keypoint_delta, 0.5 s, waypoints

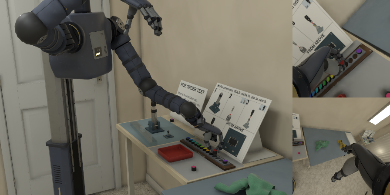R -18 101 1238, 0 100 0, 92 0 -39, 96, tips 15 -12 123, 21 106 124, 4 106 125, -13 107 122, -28 104 102. L 271 656 1550, 3 100 1, -98 4 -20, 12, tips 16 -36 123, 23 -64 125, 5 -62 124, -10 -43 56, -22 -42 51. Base. Camera 705, -1 25 97, 100 4 0

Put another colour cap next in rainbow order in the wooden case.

R500500501 L500507501511500501489500497t503476489i498515495m500511495r500500500l501501501 B500500500
